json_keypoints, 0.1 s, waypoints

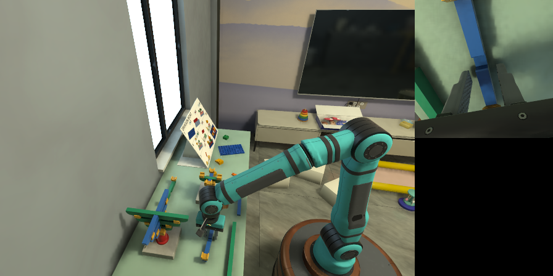R 632 226 763, 0 0 -100, 100 6 0, 36. Camera 467 758 1639, 25 -79 -56, -95 -30 -2
{"arm": {"points": [631.5, 226.5, 883.0, 604.0, 224.6, 762.9, 659.8, 228.0, 763.1]}}

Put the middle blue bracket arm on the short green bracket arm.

{"arm": {"points": [631.9, 226.4, 883.5, 618.4, 225.3, 763.4, 646.2, 227.0, 763.5]}}
